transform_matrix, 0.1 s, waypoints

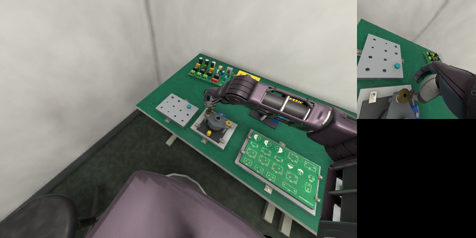R 462 87 849, 0 0 -100, 73 68 0, 23, tips 11 26 103, 20 61 105, 5 62 105, -8 34 56, -18 33 50. Base. Camera 112 34 1251, 47 28 -84, 51 -86 0
matrix: -0.682 0.732 0.003 0.462 0.732 0.682 0.002 0.087 0.000 0.003 -1.000 0.849; gripper: 0.023; thumb: 0.011 0.026 0.103; index: 0.020 0.061 0.105; middle: 0.005 0.062 0.105; ring: -0.008 0.034 0.056; little: -0.018 0.033 0.050
base: 0.000 0.000 0.000

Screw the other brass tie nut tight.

matrix: -0.682 0.731 0.002 0.448 0.731 0.682 0.001 0.078 0.000 0.002 -1.000 0.849; gripper: 0.031; thumb: 0.009 0.017 0.104; index: 0.020 0.062 0.105; little: -0.018 0.033 0.048
base: 0.000 0.000 0.001
